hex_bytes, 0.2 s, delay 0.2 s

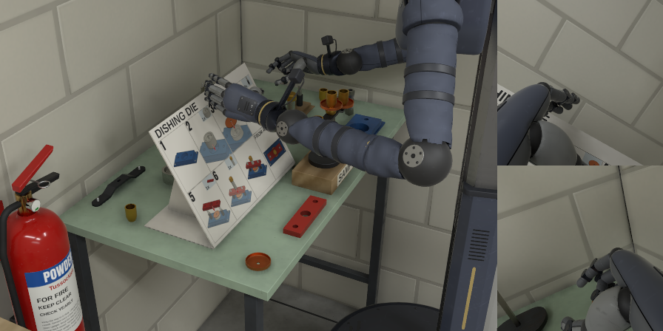R 63 853 1934, -84 49 -23, -38 -23 90, 27, tips 15 18 125, 16 76 126, 6 43 71, -10 40 63, -21 39 57. L -40 686 1504, -13 18 97, 95 32 7, 96, tips 15 12 123, 21 -106 124, 4 -106 125, -13 -107 122, -28 -104 102. Base. Camera 989, -1 51 86, 100 2 0

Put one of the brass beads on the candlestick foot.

8008008008008008008C37FF7488037F28B78008018008458027EF82C7EB80E83B800800800800800800000800800800800800800800800800800800800800800800800800800
